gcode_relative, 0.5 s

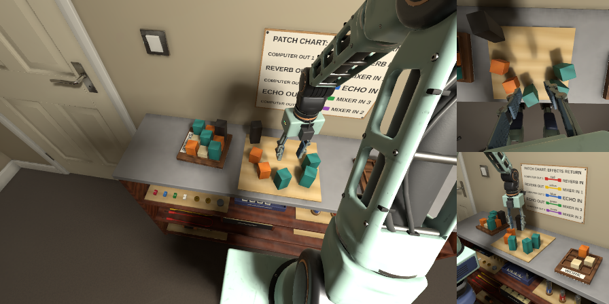R 445 13 979, 0 0 -100, 28 -96 1, 58. Base. Camera -8 147 1569, 58 10 -81, 16 -99 0

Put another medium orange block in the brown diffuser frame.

G91 G1 X-15.2 Y68.6 Z-19.7 A-0.3 B-0.1 C1.8 S57.8
